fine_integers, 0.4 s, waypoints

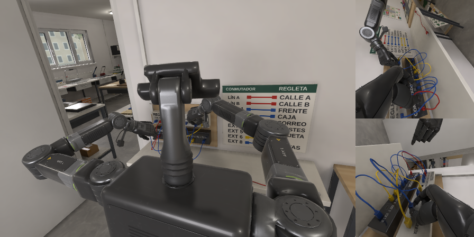R 637 173 1048, 63 7 -77, -9 100 1, 0, tips 16 40 122, 16 59 126, 7 46 63, -10 43 56, -22 42 51. L 459 372 1025, 61 22 -76, -34 94 0, 9, tips 15 -30 124, 15 -64 125, 7 -44 75, -10 -40 66, -21 -39 60. Base. Camera -254 -143 1456, 84 40 -36, 40 -91 -10
63680,17278,104822,-1082,24476,581,0,1581,3951,12232,1621,5862,12556,653,4558,6268,-1007,4299,5562,-2201,4199,5070,45906,37177,102492,-4211,24096,1505,896,1525,-3000,12426,1510,-6388,12513,654,-4404,7453,-990,-3975,6623,-2132,-3913,5975,0,0,0

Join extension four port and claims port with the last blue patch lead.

64223,17130,104870,-1065,24089,604,0,1862,6708,10800,2251,2551,10755,645,4521,6227,-1061,4281,5584,-2164,4199,5080,45890,37174,102501,-4212,24106,1507,913,1503,-2956,12436,1459,-6400,12558,649,-4399,7457,-994,-3982,6639,-2100,-3909,6010,2,-4,0
